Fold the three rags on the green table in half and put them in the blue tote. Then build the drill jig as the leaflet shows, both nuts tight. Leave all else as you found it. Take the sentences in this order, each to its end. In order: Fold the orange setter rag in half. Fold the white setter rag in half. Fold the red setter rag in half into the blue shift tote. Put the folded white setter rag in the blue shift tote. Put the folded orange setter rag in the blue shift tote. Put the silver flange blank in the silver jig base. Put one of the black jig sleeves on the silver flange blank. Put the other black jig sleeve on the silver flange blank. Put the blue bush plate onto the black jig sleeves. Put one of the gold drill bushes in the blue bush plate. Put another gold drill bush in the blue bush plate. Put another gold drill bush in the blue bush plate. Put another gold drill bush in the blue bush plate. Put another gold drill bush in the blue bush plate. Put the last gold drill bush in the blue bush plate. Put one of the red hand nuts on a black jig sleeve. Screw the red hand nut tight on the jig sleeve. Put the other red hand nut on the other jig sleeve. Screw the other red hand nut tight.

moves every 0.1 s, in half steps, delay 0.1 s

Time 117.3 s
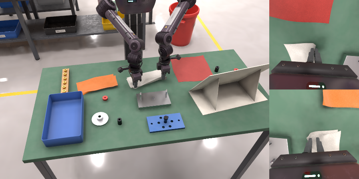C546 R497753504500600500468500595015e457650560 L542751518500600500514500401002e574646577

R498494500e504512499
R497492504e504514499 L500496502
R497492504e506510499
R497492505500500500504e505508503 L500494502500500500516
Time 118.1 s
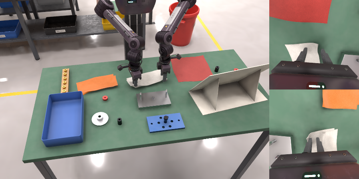C546 R497748503500600500468500595015e454649559 L542749517500600500514500401053e574645577

R491456533500510500500 L497454524e513472507
R492464541500514500534 L495460534e520474510
R488470547500514500500 L494466540e522480511
R490472551500514500514 L494470542e522482511
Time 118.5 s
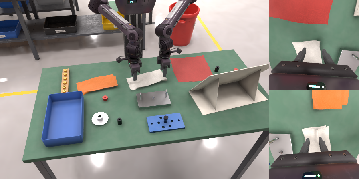C546 R495739509500600500475500597039e445642559 L542739521500600500514500401056e578638579

R487478553500512500500 L494478542e520486510
R489484553502510500500 L494484542500500502500e518488510
R489490555502506500500 L494488542e518492510
R489492555500504500503 L494490540
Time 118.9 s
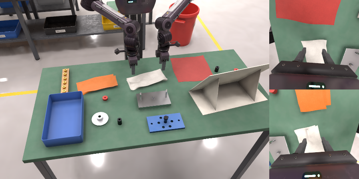C546 R493734520500600499484501599053e435638560 L540734529500600500514500401056e584634582

R488496549 L495494536
R492496539 L494496529
R494498529 L496498522
R496500522 L497498516
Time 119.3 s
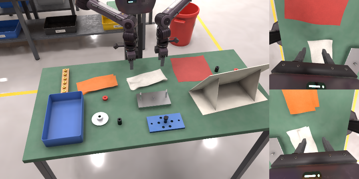C546 R491733530500600499486501599056e428637561 L539733537500600500514500401056e588633584

R498500512
R499498506
hold
hold
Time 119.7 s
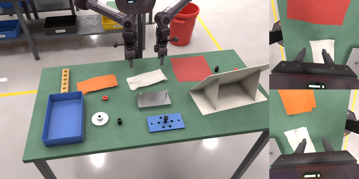C546 R490733533500600499486501599056e427637561 L538733539499600500514500401056e589633585

hold
B500505500
R500500502500502500500 B500514500
B500525499
L509500504 B500535500
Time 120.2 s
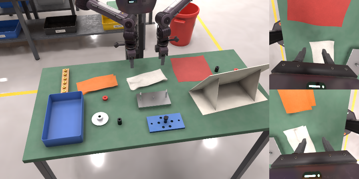C546 R493734533501600500487500599056e429637562 L541733539500600500514500401056e591633585

R509496504 B501543500
B501550500
B500555499
B500558499
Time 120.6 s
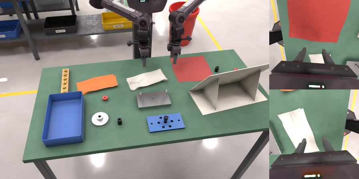C546 R514733536500600500487500599056e448637564 L562733542499600500514500401056e610633587

B501560499
B501561500
B500560500
L502500502 B500557500
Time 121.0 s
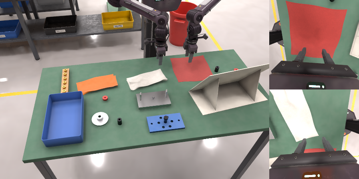C546 R540733540500600500487500599056e473637568 L588733545500600500513500401056e635633590

B500552500
B501545500
B501537499
B500528499
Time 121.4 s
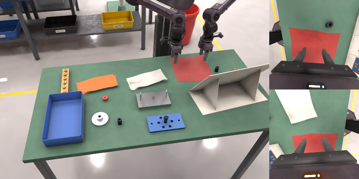C546 R562733543500600499487501599056e496637571 L611733548499600500513500401056e659633594

B500518500
B500508500
hold
hold
